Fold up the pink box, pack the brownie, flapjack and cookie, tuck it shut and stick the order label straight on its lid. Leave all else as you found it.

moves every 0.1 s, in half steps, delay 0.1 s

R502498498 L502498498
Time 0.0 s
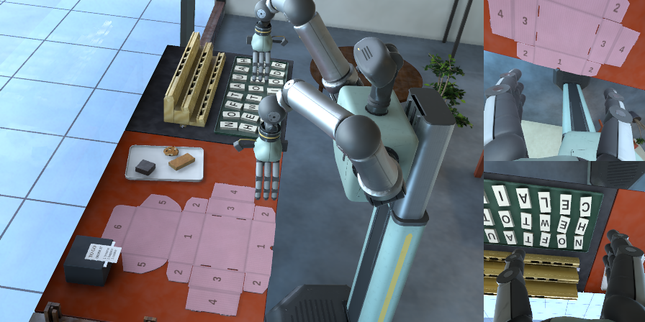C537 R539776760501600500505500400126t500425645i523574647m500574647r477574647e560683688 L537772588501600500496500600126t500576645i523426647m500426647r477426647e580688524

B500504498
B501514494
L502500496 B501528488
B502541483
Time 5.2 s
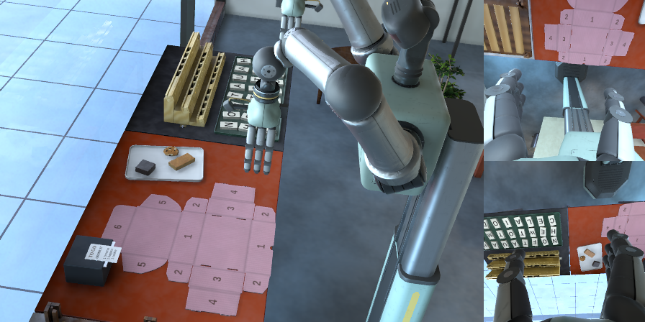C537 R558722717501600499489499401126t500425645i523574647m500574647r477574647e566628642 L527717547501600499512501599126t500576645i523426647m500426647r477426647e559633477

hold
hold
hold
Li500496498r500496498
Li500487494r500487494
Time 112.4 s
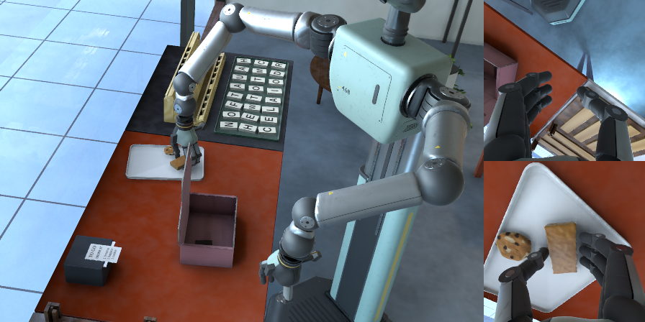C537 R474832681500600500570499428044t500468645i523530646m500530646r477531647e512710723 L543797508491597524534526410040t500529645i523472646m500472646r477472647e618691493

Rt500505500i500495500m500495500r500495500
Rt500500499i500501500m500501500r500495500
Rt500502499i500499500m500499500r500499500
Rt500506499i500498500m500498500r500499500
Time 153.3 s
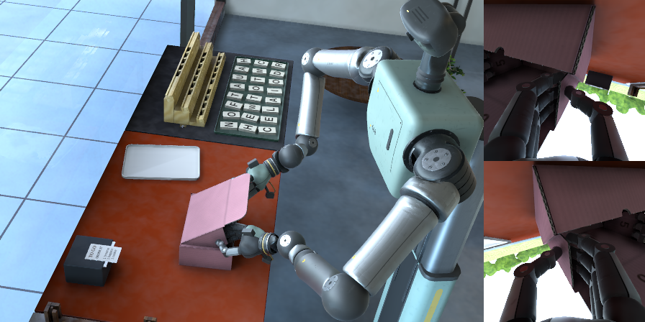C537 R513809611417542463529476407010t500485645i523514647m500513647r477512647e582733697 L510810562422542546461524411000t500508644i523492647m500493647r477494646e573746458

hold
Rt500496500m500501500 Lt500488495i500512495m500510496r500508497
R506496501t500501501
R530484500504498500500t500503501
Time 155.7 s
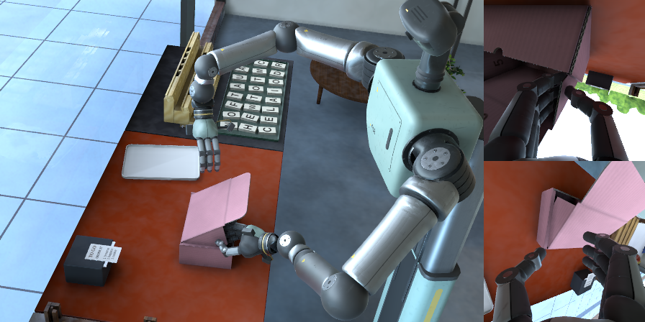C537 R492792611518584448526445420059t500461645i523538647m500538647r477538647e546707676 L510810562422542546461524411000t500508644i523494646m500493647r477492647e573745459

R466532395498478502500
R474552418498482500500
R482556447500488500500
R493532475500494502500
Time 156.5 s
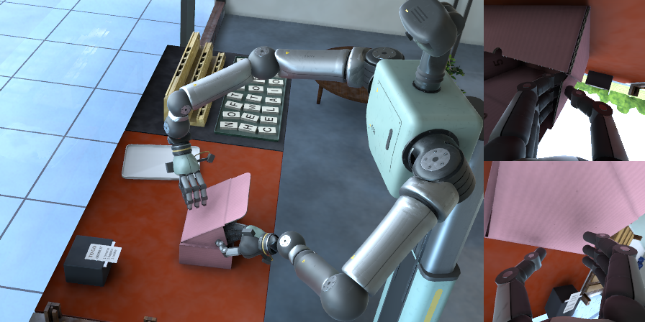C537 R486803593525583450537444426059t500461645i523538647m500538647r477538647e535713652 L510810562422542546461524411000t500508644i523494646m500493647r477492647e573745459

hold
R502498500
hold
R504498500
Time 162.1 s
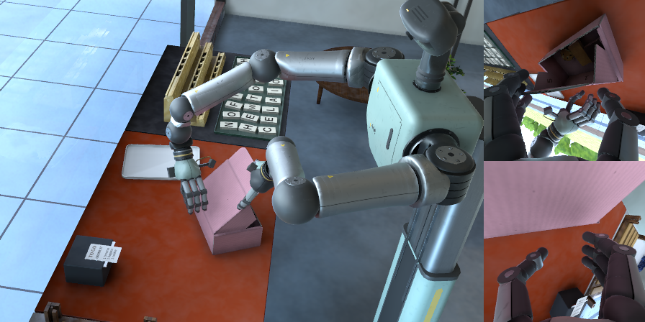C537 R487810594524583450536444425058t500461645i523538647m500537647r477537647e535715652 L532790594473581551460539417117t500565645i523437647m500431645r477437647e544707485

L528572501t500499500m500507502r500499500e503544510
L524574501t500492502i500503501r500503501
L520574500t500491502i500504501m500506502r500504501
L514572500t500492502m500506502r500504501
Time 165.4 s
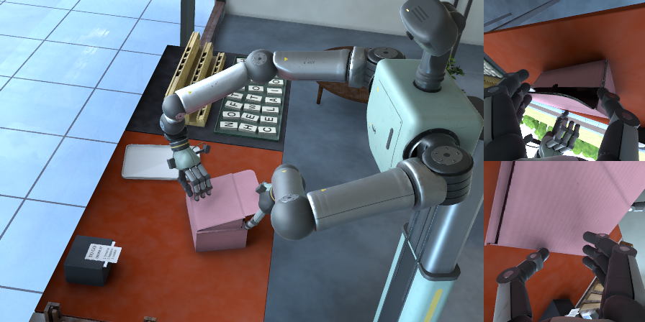C537 R488808608535584459555446437054t500466644i523538647m500538647r477538647e532711643 L537807595469582549459535416110t500564645i523437647m500437647r477437646e545718489

Rt500488502 L501450492500498500500t500500501e495464495
Rt500486502 L501426494500496500500t500502499e490448497
Rt500486502 L502412496502492498500t500502499e492444499
Rt500485502 L502402498502490496500e492438501
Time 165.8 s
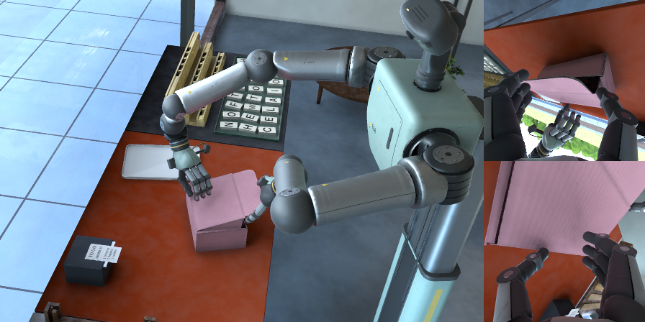C537 R488808608535584459555446436054t500465644i523538647m500538647r477538647e532710642 L537795594468581548461535415109t500563645i523437647m500437647r477437646e543709488

Rt500484502 L502398500500488496500e491430511
Rt500483502 L502398500500488498500e494428515
Rt500483502 L497410510502488498500e495432522
Rt500482502 L486442533502488498500e495456540
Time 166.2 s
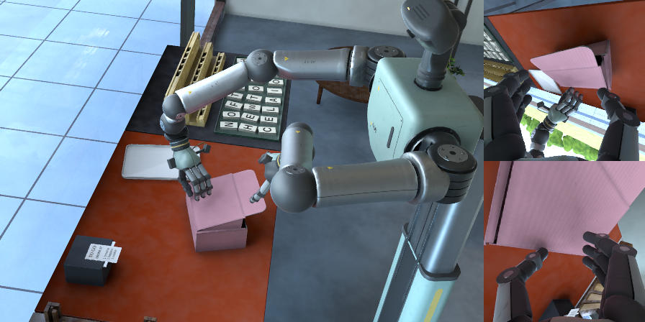C537 R488808608535584459555446436056t500464645i523538647m500538647r477538647e532710642 L537772594465581547470537412110t500564645i523437647m500437647r477437646e542694491

Rt500482501 L471472559500488496500
Rt500482501 L460500578500488496500
Rt500482501 L455514589502488498500
Rt500481501 L457520591502488498500
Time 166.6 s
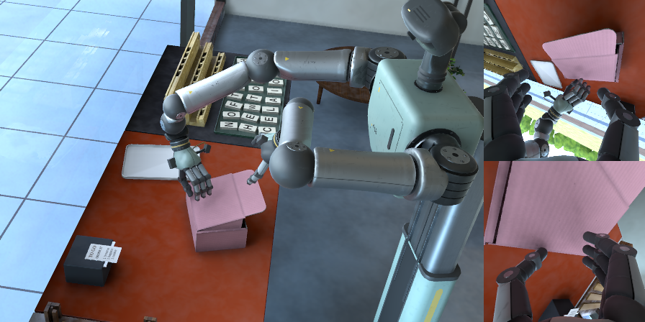C537 R488807607535584459555446436057t500463645i523538647m500538647r477538647e532710642 L531769608464582544478539410110t500564645i523437647m500437647r477437646e541693507

Rt500480500 L462516578502490498500
L479508542502494500500
L493502509
hold
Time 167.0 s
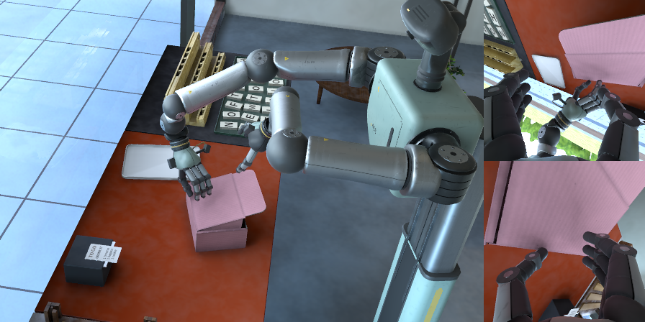C537 R488807608536584459555446437056t500463645i523538647m500538647r477538647e532710642 L524772621462582543484540410110t500564645i523437647m500437647r477437646e541696518

Rt500479500
hold
hold
L498502502
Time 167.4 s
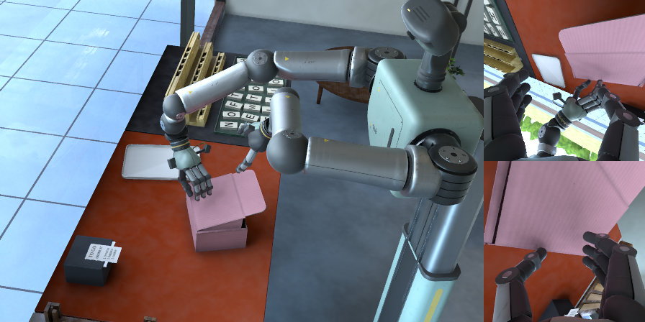C537 R488807607536584459555446436058t500462644i523538647m500538647r477538647e532710642 L524772621462582543484540410110t500564645i523437647m500437647r477437646e541696517

L496502502
hold
hold
L526538505e503516512
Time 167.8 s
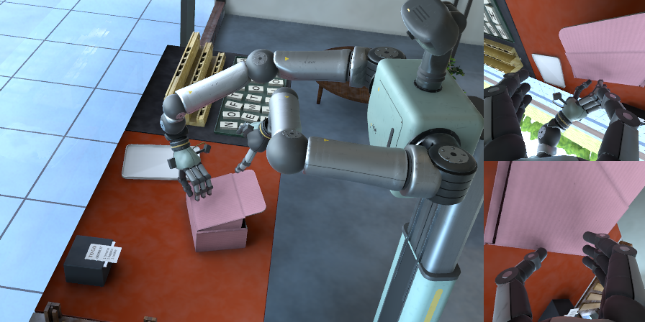C537 R488807607536584459555446436057t500462644i523538647m500538647r477538647e532710642 L524772621462582543484540410110t500564645i523437647m500437647r477437646e541696518

L551578512e505540527
L563596516e506558531
L555592513e511558529
L541584507e511552524
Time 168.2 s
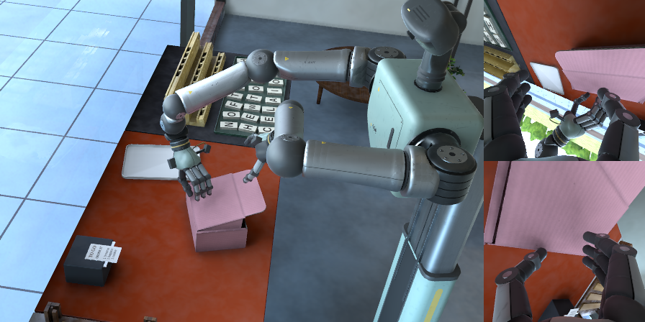C537 R488807607536584459555446437057t500462644i523538647m500538647r477538647e532710642 L534788624462582543484540410110t500564645i523437646m500437647r477437646e542706524

L530576504e510548515
Rt500481500 L518572502e509544509
L514574502
L508574501e514560498
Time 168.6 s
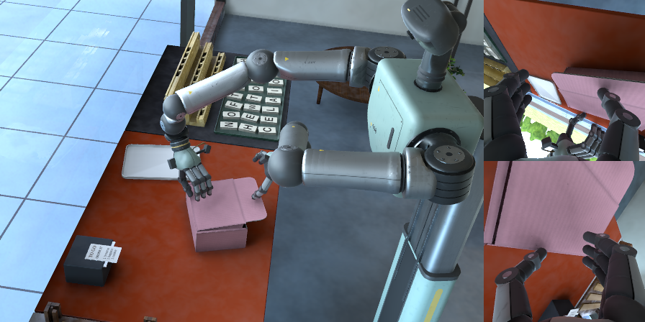C537 R488808607536584459555446436058t500462644i523538647m500538647r477538647e532711642 L540805625462582543484540410110t500564645i523437646m500437647r477437646e545717527

L506572499e517564494
L508560499t500501500e515558490
L508544499e516552488
L500534498e511534489
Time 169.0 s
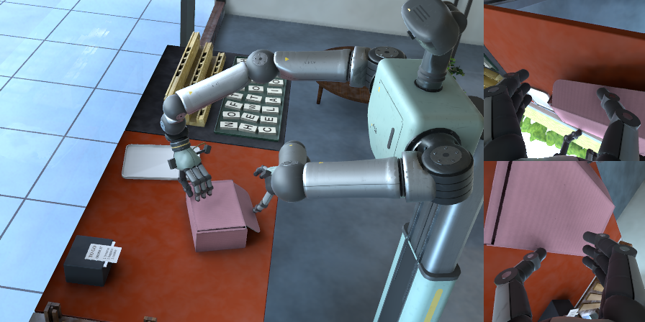C537 R488808607536584459555445437058t500461644i523538647m500538647r477538647e532711642 L542819626461582542484539409109t500563645i523437646m500437647r477437646e548729527

L493532495t500503500
Rt500482501 L483516494
Rt500483501 L475498493
L470484494
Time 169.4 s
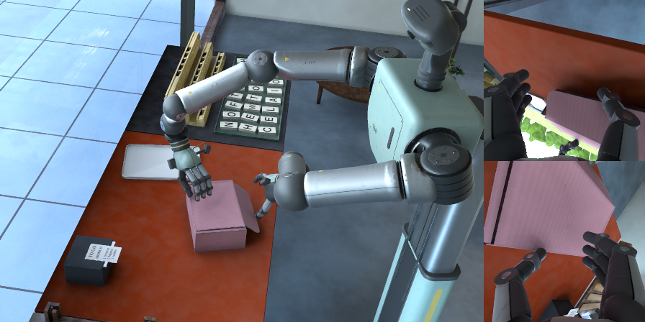C537 R488807607535584459555446437059t500461644i523538647m500538647r477538647e532711642 L541823626462582543485540410112t500566645i523437646m500437647r477437646e549731525

Rt500484501 L466476494
L469470492
Rt500485501 L473466493
Rt500486501 L476464495t500499500
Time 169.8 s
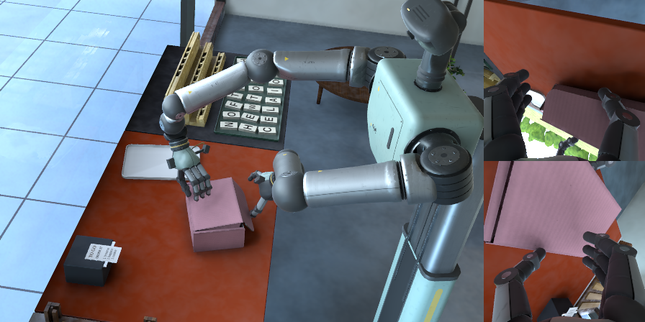C537 R487807607535584459556446437059t500460644i523538647m500538647r477538647e532710642 L536818625462582543485541410111t500566645i523437646m500437647r477437646e547728523

L478464495
L482462496e489472495
Rt500486501 L484460496
L484462496
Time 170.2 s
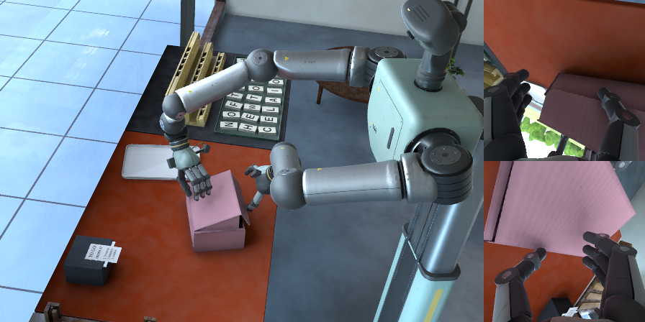C537 R487807607535584459556446437058t500462644i523538647m500538647r477538647e532710642 L533812624462582543485540410111t500565645i523437646m500437647r477437646e546724522

L479466493
L475474493
L473480493
L478488495
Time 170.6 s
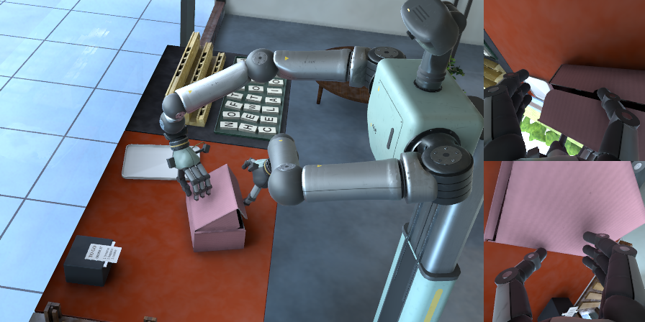C537 R487807607535584459556446437058t500462644i523538647m500538647r477538647e532710642 L530807623462582543485540410110t500564645i523437646m500437647r477437646e544721520

hold
hold
hold
R514522498504504500500 L493494493499504494500
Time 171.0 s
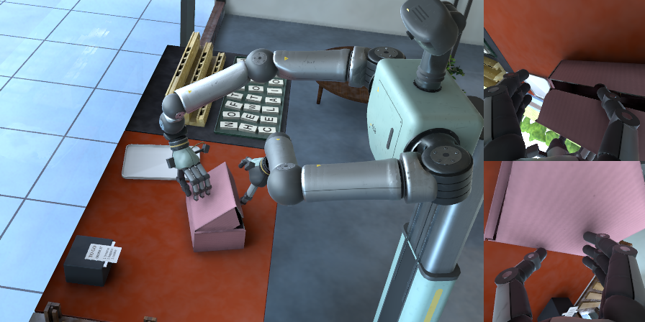C537 R487807607535584459556446437058t500462644i523538647m500538647r477538647e532710642 L528806623462582543485540410110t500564645i523437646m500437647r477437646e544721520

R512526497511506507500 L489494491499506488500
R514526498515504508500 L485494492500504486500
R515522496515502510500t500491501 L488490497500502484500
R514522498515500510500 L492490497500500484500t500501500
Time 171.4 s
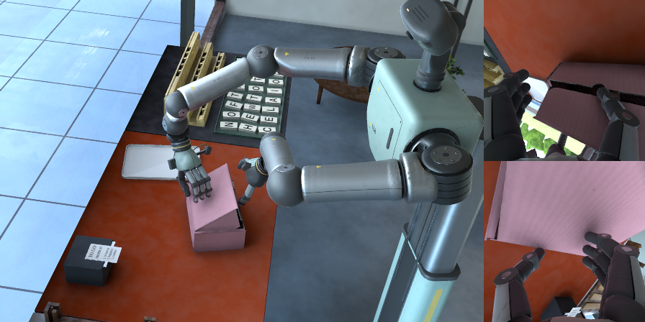C537 R487808607529589465558455432061t500458645i523539646m500538647r477538647e533709649 L527806622470585544487542410110t500564645i523437646m500437647r477437646e544721518

R514522498515500510500t500492501 L496492498499500488500
R512522497517502512500t500492501 L504496498499502492500
R512522497515502512500t500493501i500498501 L512496501t500501500
R510518499509502507500 L522490503e499492508
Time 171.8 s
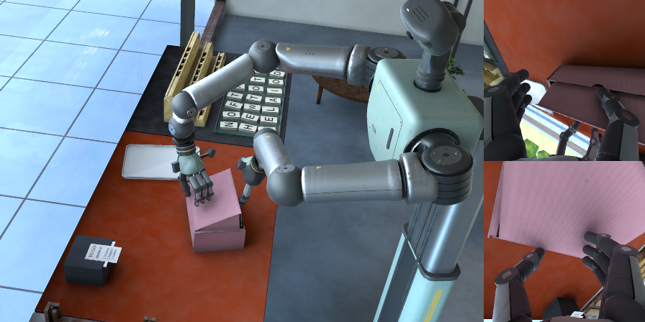C537 R488810606520595476562469428061t500459645i523539646m500538647r477538647e534707653 L527806622478587544490543410110t500564645i523437646m500437647r477437646e544721518

R510518501506502503500t500494500 L534484506
R510520501509502507500i500498500 L537482507
R510522499517502512500 L536484504
R510522499518502514500t500495500 L522490503
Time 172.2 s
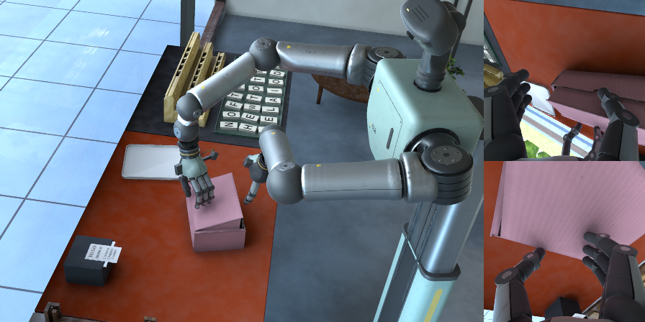C537 R488811605513598484563479426060t500459645i523538647m500538647r477538647e535706654 L534803624478587544490543410111t500565645i523437646m500437647r477437646e544719519

R510520501518502514500
R508520501517502512500
R506518501513502512500t500496501
R506514503507502507500t500497501
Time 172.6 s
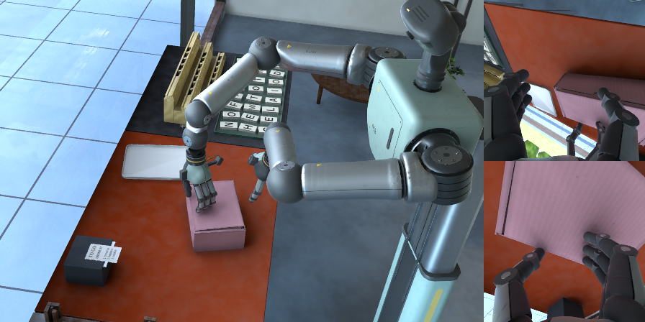C537 R489813605502600497565497424062t500458645i523537646m500538646r477538646e534706653 L536802624478587544490543410111t500565645i523437646m500437647r477437646e544719519

Ri500500501
Ri500501500
Rt500502500
Rt500504500 L502498498
